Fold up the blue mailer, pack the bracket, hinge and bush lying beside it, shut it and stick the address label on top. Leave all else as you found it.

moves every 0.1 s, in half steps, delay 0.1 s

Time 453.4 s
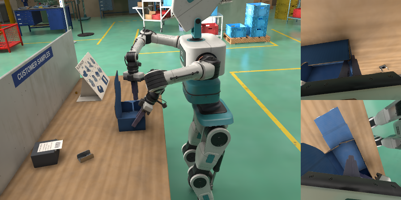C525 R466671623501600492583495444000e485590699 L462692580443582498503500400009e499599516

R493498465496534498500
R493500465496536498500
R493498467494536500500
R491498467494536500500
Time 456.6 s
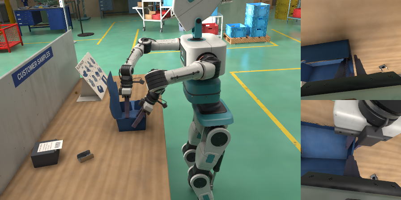C525 R455678581493598480504480402000e482597664 L463691580442582498503500400026e499599516

R500512500
hold
L498500500
hold
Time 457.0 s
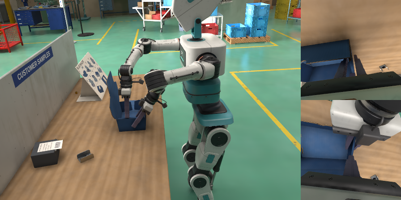C525 R455678581494598482504482402000e483597662 L463691581442582498503500400026e499600517

hold
hold
R502476520 L500502496500500500490
R507444543 L498502494
R512448569e498452574 L500500494
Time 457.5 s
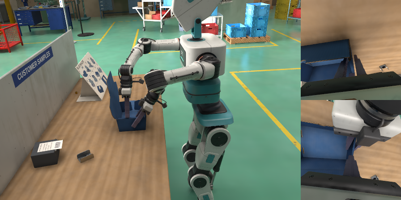C525 R455677582494598482504483402000e482596664 L462692580442582498503500400026e499600516

R519476588500498500500
R517494586500492500500
R514500571502484500500
R510502551504474500500
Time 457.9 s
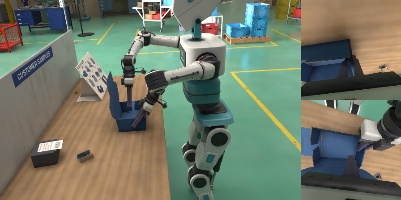C525 R458669599493598482507482402000e482589682 L462691580442582498503500400017e499599516

R507502535506466500529
R508502529506464500500
R508502529504464500540
R506502529504464500540e504498520
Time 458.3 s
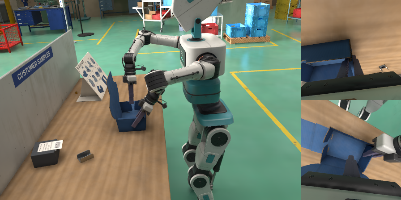C525 R460670608497599484530485406000e483589690 L462691580442582498503500400017e499599516

R506502529504464500540
R508502529504464500540
R508504529504464500540
R506502529506466502525
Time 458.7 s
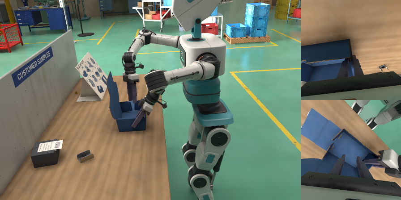C525 R462670615500599486555488417054e484590695 L462691580442582498503500400017e499599516

R506502529506466502500
R506502529504464502500
R508502529504464500500
R506504529504464500500e505496514
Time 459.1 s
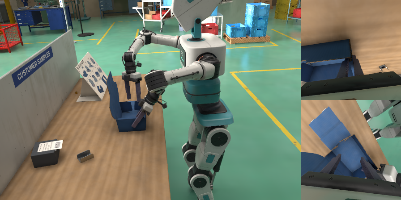C525 R463670621502599489575491435079e485591698 L462692580442582498503500400017e499599516

R504504528504464500500
R502504528504464502500
R500506528504464502500
R498508528504466500500
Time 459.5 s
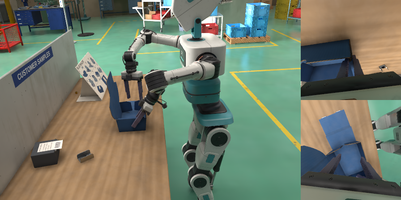C525 R464671627504600493590494458079e486591702 L462692580442582498503500400017e499599516

R494510528504466500500
R490512525504464502500
R488514525504464502500
R484516529504468500500
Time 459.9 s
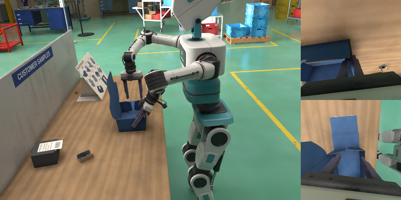C525 R463673633504600497599495484079e487592704 L462692580442582498503500400017e499599516

R481520531504472500496
R486526521502484502500e502508506
R495530508500496502484e500504500
R498526498500500504500e498504496
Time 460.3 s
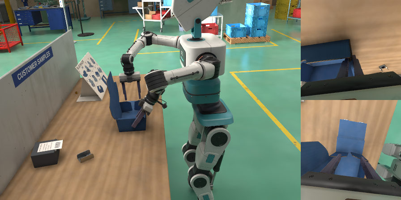C525 R459678639504600500600496504075e487595706 L462692580442582498503500400017e499599516

R497518494500500506497e498506498
R498520496502500504500 L498500504
R500522494 L498502506
hold
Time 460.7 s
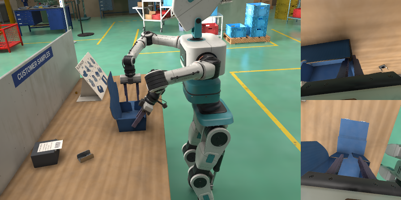C525 R459680638499600500600501504059e487595706 L463691580442582498504500400017e499599516

hold
L498500504500500498492
L498500504500500498492
L498500504502500500492
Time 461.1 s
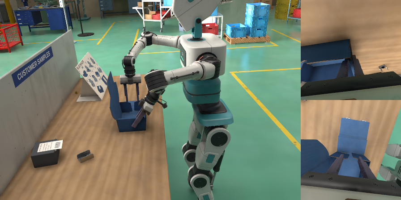C525 R459680637499600500600501504059e487595705 L463692580443582497504499400017e499600516

hold
L497500508500502500495
L497500508500500500495
L497500508500500500495
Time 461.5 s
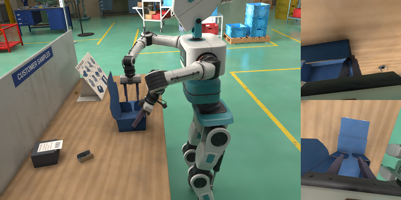C525 R459680637499600500600501504059e487595705 L463692579443582497504500400009e499599516

hold
hold
hold
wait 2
L498500506500500500518e498496502
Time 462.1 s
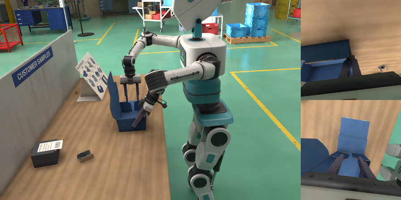C525 R459680637499600500600501504059e487595705 L463692579443582497504499400009e499600516

L498500502e498494504
R504524502 L498502494500500500500
R504526500
R504526500
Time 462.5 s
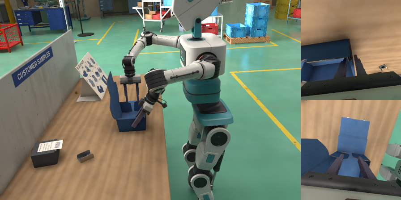C525 R459680637499600500600501504059e486594705 L462691580442582498504500400027e499599516

hold
R504528500
hold
hold
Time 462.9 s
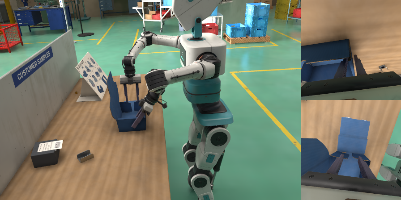C525 R459680637499600500600501504058e486595705 L463691580442582498504500400027e499599516

hold
R504526502
R502524502500502498482
hold
hold
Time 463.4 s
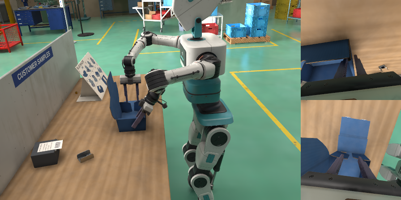C525 R458680637499600499600501504058e486595705 L463691580442582498504500400027e499599516

hold
hold
R500516502502500498500
L498500498500500500473
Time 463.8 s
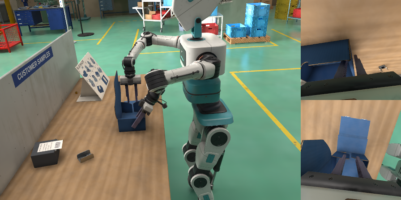C525 R459681637500600499600500504040e486595705 L463691580442582498504500400027e499599516

hold
L498502500
hold
hold
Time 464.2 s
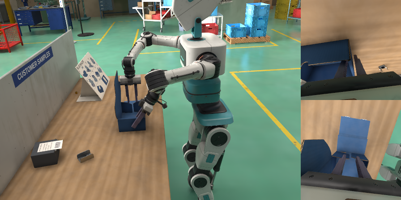C525 R459681637500600500600500504040e486595704 L463691579442582498504500400015e500599516

hold
hold
hold
R504488500500512500468
R510464499498524498460
